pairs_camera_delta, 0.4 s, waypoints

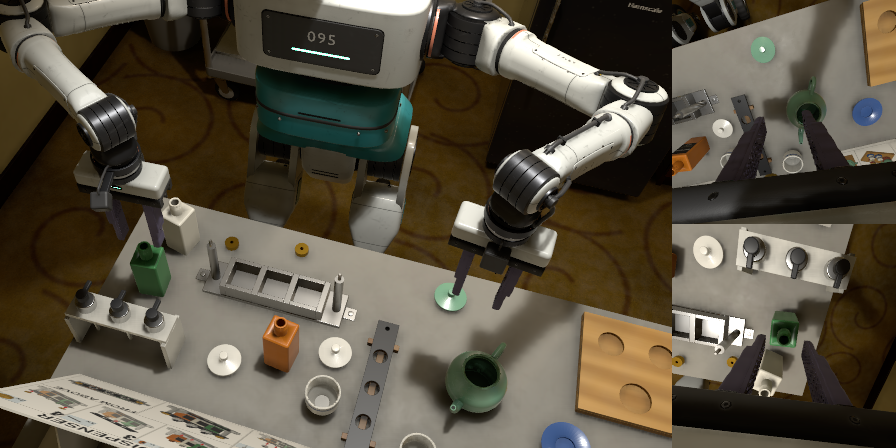R -322 17 1141, -5 59 81, -98 -20 8, 50. L 213 101 1034, -5 59 81, 93 33 -18, 50. Base. Camera 1110, 5 -59 -81

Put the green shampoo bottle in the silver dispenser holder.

R: position x=-2 y=+19 z=+26 | base forward=+0 left=+0 turn_left=+0.0
